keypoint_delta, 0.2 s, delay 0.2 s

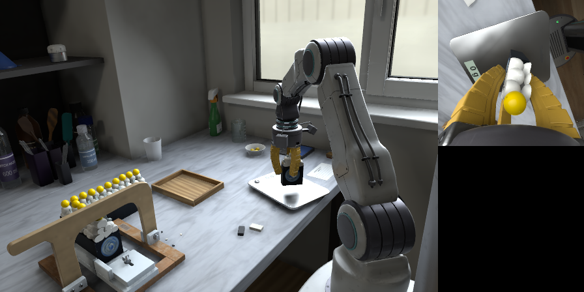R 182 463 953, 0 100 -1, 56 -1 -83, 30. Camera 541, -2 36 93, 100 6 0

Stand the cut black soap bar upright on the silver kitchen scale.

R499501500503500496498500503
